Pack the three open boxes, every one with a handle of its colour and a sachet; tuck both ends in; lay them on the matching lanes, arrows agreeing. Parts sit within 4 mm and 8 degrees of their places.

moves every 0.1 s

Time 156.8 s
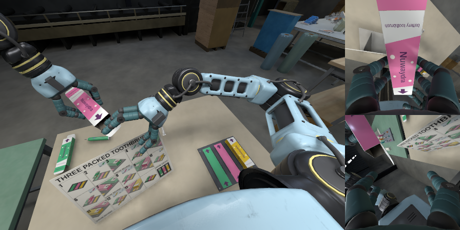C550 R469571290428552454560579495101t519441631i519558631m481559631r481442631e584559317 L432567316528596505565477572045t519531631i519469631m481470631r481532631e388522242 E480550

R493500489521485492500 L497496500504515499500
R495500491520484491500 L498497500503513499500
R497501493518484491500 L499497499503511499500
R499501495514486492500 L499498499502508500500
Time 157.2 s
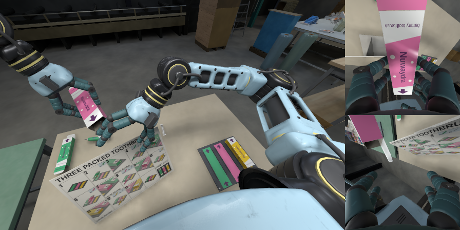C550 R468572288441567455566572521101t519441631i519558631m481559631r481442631e575554322 L431566316529595504574474562045t519531631i519469631m481470631r481532631e388523242 E480550

R500501496510489494500 L500498499501506500500
R501500497506493496500 L500499499
hold
hold
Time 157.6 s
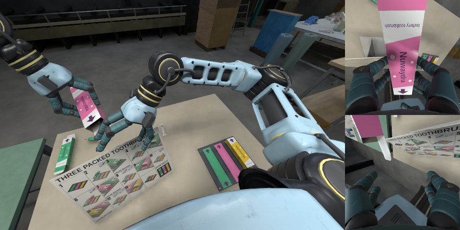C550 R468572287448573456567567531101t519441631i519558631m481559631r481442631e570551323 L431566316530595503577474559045t519531631i519469631m481470631r481532631e388523243 E480550

hold
hold
R501509499502500501500
R501518499502501502500
R501526500503501502500
